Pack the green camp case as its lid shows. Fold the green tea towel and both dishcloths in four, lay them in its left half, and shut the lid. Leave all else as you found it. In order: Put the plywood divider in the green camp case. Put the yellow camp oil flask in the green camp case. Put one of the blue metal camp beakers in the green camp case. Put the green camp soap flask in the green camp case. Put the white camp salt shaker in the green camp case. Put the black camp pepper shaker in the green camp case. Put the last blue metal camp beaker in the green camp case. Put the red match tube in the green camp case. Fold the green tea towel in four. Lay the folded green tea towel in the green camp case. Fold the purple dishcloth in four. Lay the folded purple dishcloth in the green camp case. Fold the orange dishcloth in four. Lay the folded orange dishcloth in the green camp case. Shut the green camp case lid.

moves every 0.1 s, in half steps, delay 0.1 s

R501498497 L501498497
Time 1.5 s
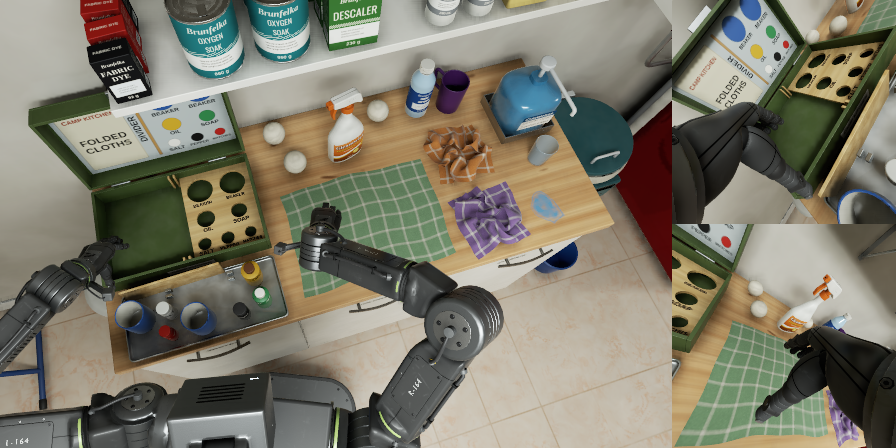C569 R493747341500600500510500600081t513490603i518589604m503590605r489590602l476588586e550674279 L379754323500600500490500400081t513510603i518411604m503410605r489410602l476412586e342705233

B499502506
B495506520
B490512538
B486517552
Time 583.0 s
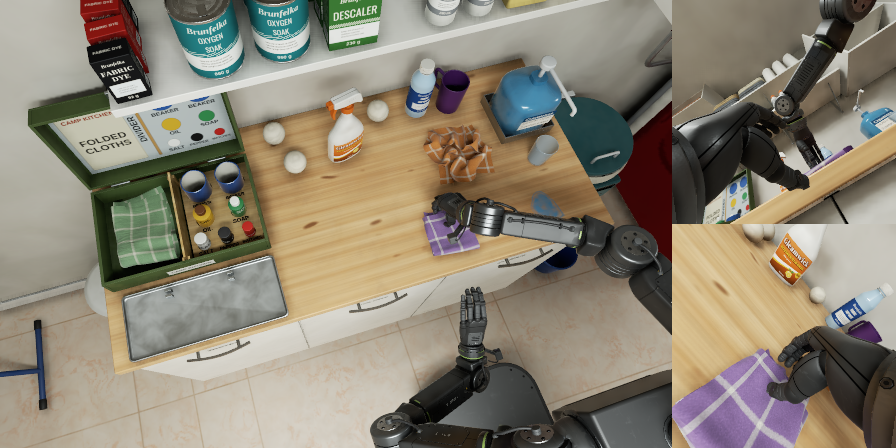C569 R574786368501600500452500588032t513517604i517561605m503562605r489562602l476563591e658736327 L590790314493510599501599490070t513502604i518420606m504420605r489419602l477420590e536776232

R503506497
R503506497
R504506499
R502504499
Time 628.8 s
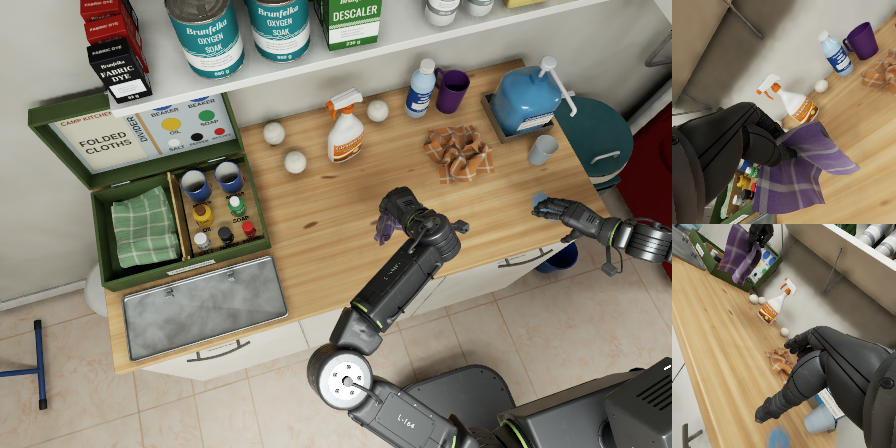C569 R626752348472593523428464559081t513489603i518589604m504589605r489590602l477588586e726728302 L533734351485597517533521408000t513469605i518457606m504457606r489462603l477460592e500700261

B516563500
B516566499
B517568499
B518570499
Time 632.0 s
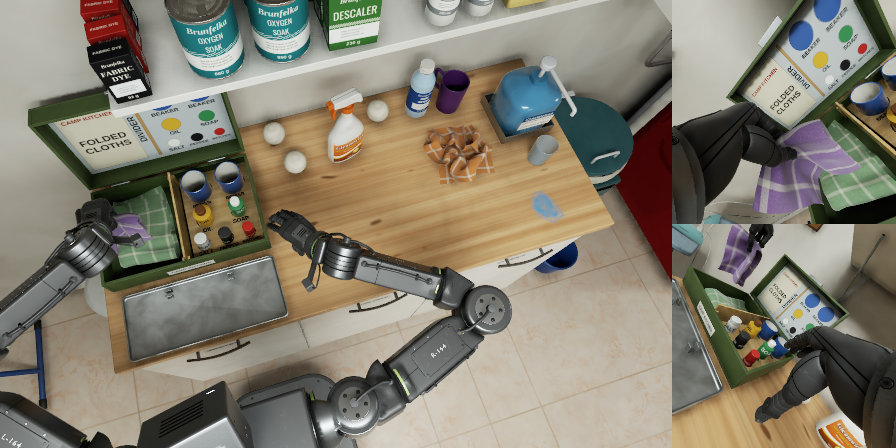C569 R474753340472593523429464560081t513489603i518589604m504589605r489590602l477588586e574728293 L381735343486597517532521408000t513469605i518457606m504457606r489462603l477460592e348700254

L496558501e501510508
L496564501499500503500e498522513
L495564504
L494554506498500501500
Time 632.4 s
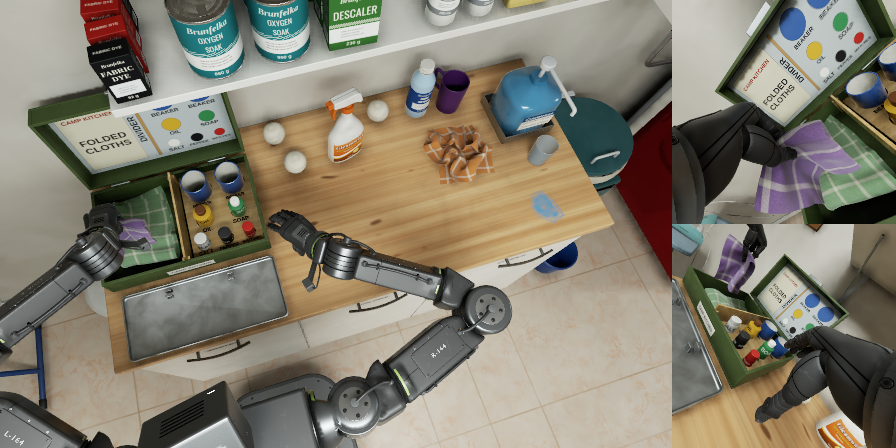C569 R474752340472593523429464560081t513489603i518589604m504589605r489590602l477588586e574728293 L381744344484597516532521408000t513469605i518457606m504457606r489462603l477460592e348700255

L493542511496500499500
L494532513493502498500
L494528515493502498500
L494526515493502498500
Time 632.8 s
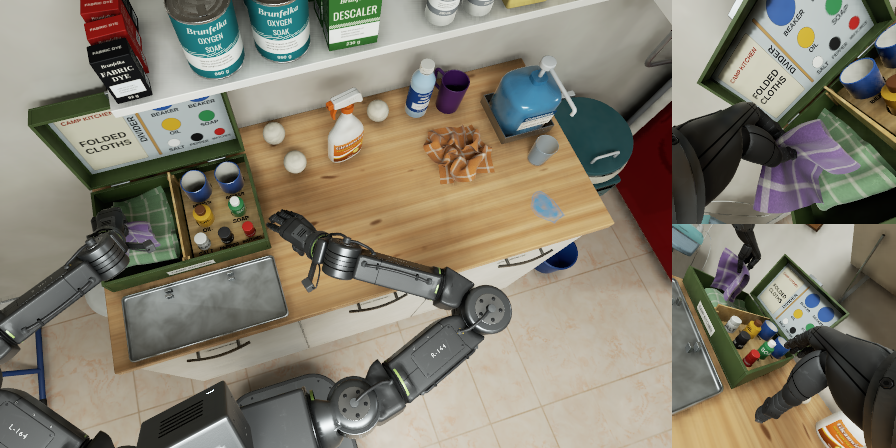C569 R474753340472593523429464560081t513489603i518589604m504589605r489590602l476588586e574728293 L380753346485598514532518407000t513469605i518457606m504457606r489462603l477460592e348704257

L494526515493502498500
L494524515492502496500
L493524517491502497500
L494522519490502495500
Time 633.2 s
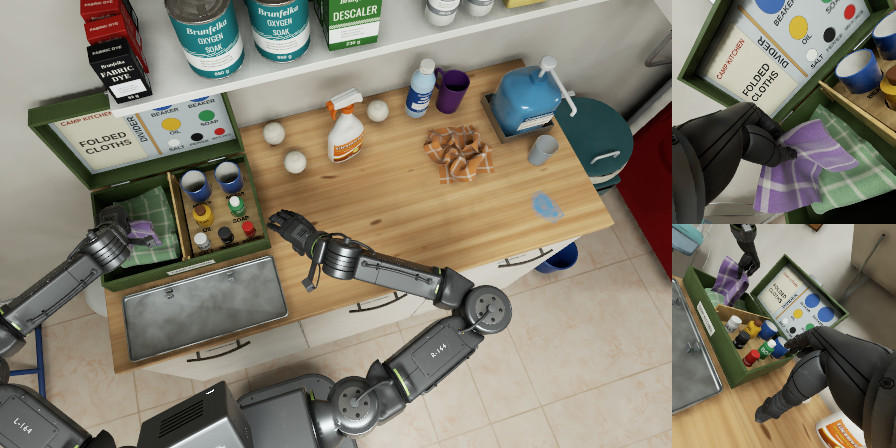C569 R474753340472593523429464560081t513489603i518589604m504589605r489590602l476588586e574728293 L379758349486599509531513406000t513469605i518457606m504457606r489462603l477460592e349706260

L492520521488502496500
L492520521488502496500
L492520521488504496500
L490520522487504494500
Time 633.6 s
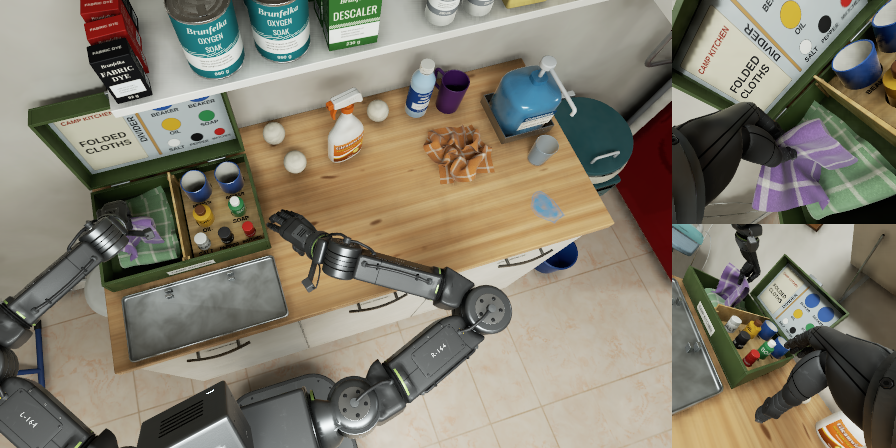C569 R474753340472593523429464560081t513489603i518589604m504589605r489590602l477588586e574728293 L377762353489599502530506405000t513469605i518457606m504457606r489462603l477460592e351708264

L490520522487502494500
L490520522487502494500
L492522521487504494500
L492522521487504494500
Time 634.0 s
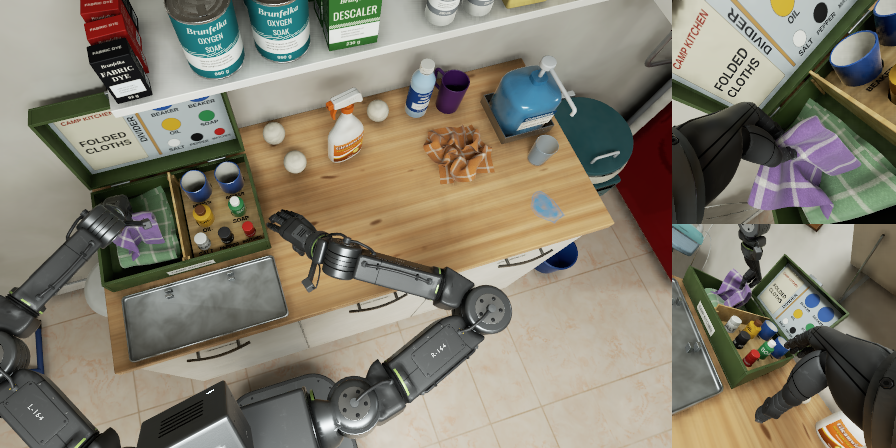C569 R474753340472593523429464560081t513489603i518589604m504589605r489590602l477588586e574728293 L376766357493600494528497404000t513469605i518457606m504457606r489462603l477460592e354711268

L494522519487504494500
L494522519488504496500
L494524519488504496500
L493522517490504495500
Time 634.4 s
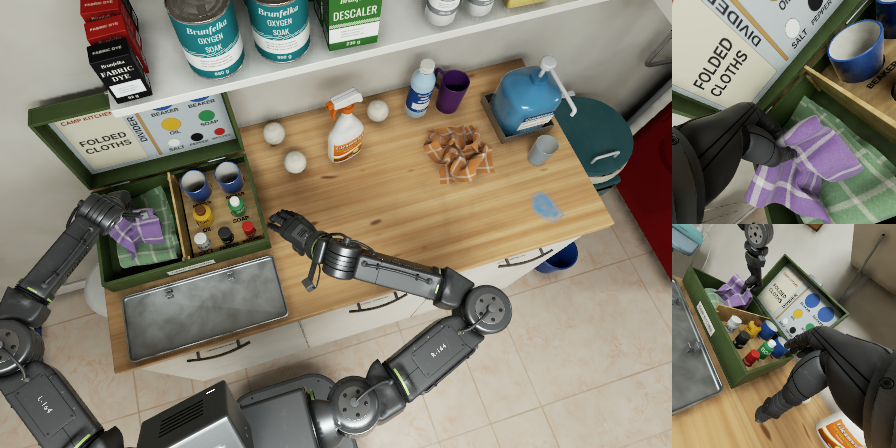C569 R474753340472593523429464560081t513489603i518589604m504589605r489590602l477588586e574728293 L375770361496599486526488404000t513469605i518457606m504457606r489462603l477460592e358714273

L494520515490504495500
L495514510492502496500
L498510507494502496500
hold
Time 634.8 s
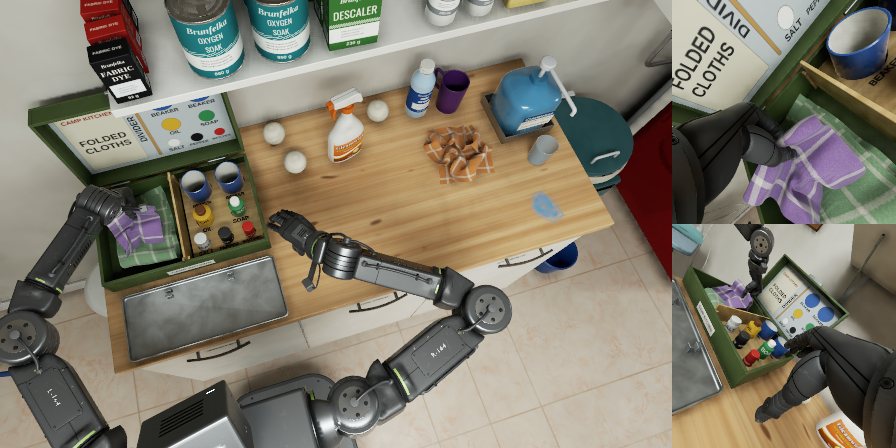C569 R474753340472593523429464560081t513489603i518589604m504589605r489590602l477588586e574728293 L374773364499598480523481405000t513469605i518457606m504457606r489462603l477460592e362717277

hold
hold
hold
L498500501
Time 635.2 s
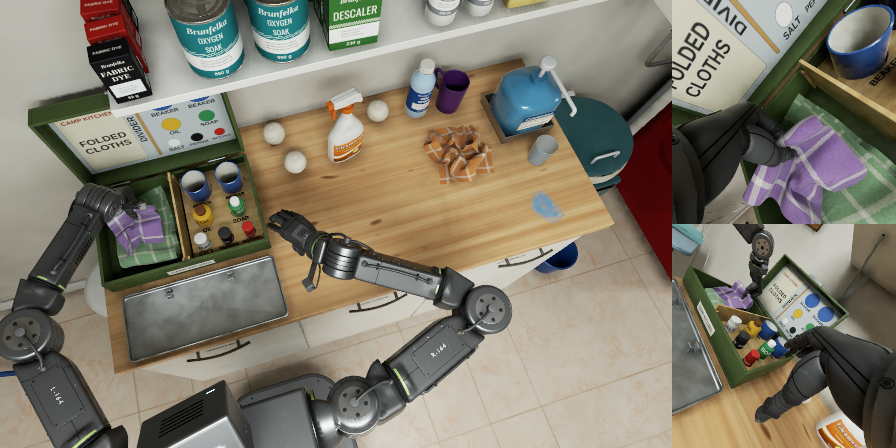C569 R474753340472593523429464560081t513489603i518589604m504589605r489590602l477588586e574728293 L374774364500598479522479405000t513469605i518457606m504457606r489462603l477460592e363718278

L496502506500502500500
L495504510499504498500
L493506511499506496500
L494508513499506496500
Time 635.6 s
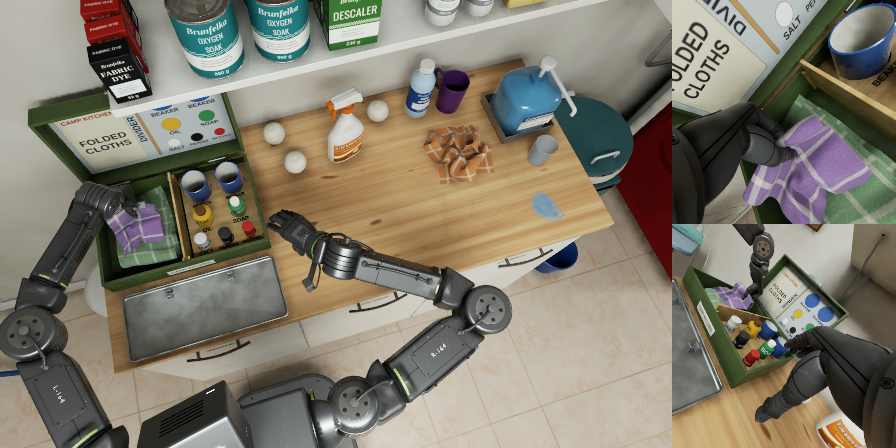C569 R474753340472593523429464560081t513489603i518589604m504589605r489590602l477588586e574728293 L373775366501598478521479405000t513469605i518457606m504457606r489462603l477460592e364719278

L494508513499506496500
L494508513
L496510512499504498500
L496512512499506498500
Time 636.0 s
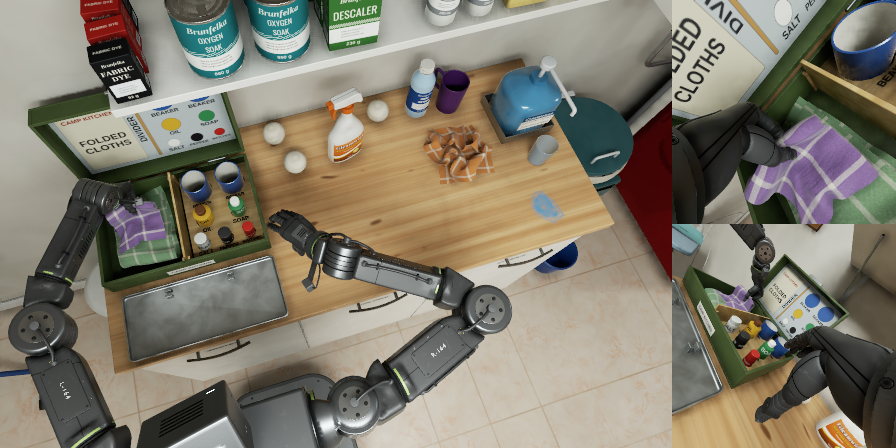C569 R474753340472593523429464560081t513489603i518589604m504589605r489590602l477588586e574728293 L372776369502597477517477404000t513469605i518457606m504457606r489462603l477460592e366722281

L495512510499506498500
L496512508499506498500
L496510508
L497508505
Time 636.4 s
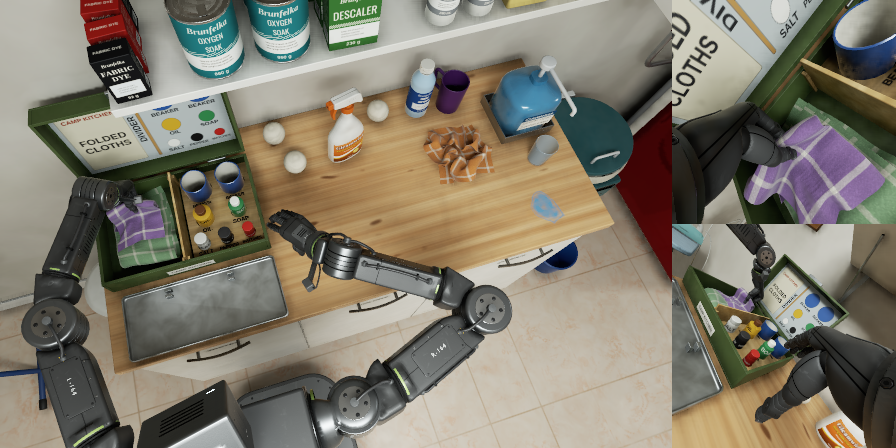C569 R474753340472593523429464560081t513489603i518589604m504589605r489590602l476588586e574728293 L371779371502597476513476404000t513469605i518457606m504457606r489462603l477460592e370724283

L499506503500502500500
hold
hold
L499498496
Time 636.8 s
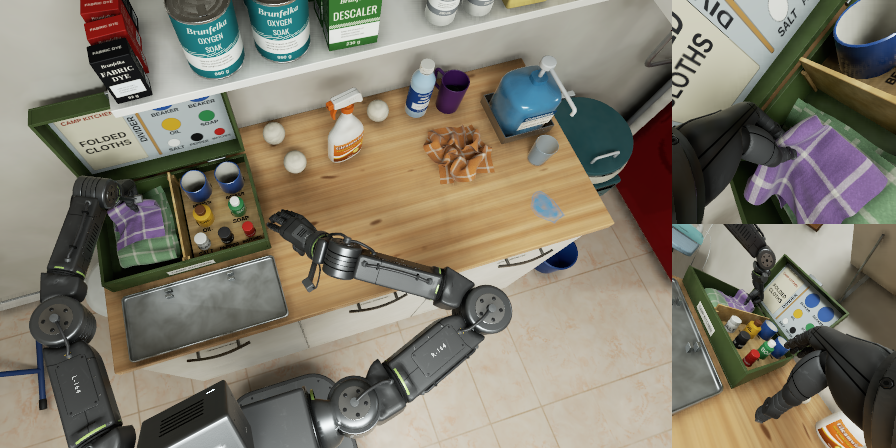C569 R474753340472593523429464560081t513489603i518589604m504589605r489590602l477588586e574728293 L371780372502597476512476404000t513469605i518457606m504457606r489462603l477460592e372726285

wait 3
L499488498504498501500
L499476498509496501500
L499464496514496504500
L501458496516494505500
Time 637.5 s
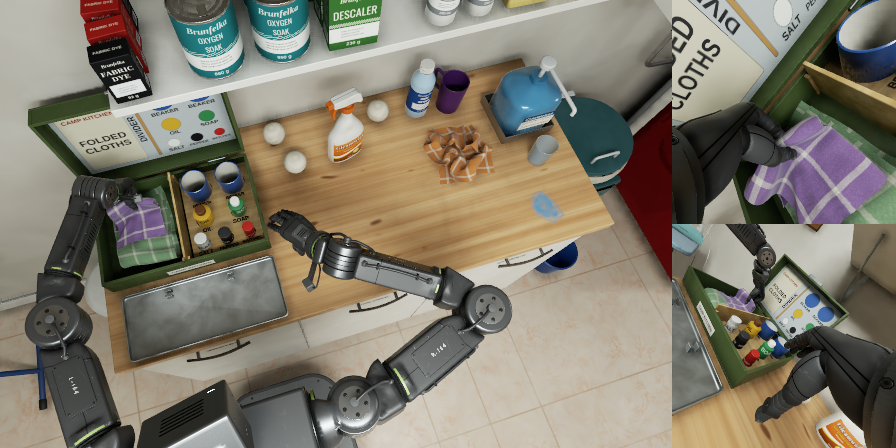C569 R474753340472593523429464560081t513489603i518589604m504589605r489590602l477588586e574728293 L371778372502598479514479403000t513469605i518457606m504457606r489462603l477460592e371725284

L501452496519494506500e470468480
L501450497519492506500e476464478
L499450496523490507500e474462477
L501450496527490510500
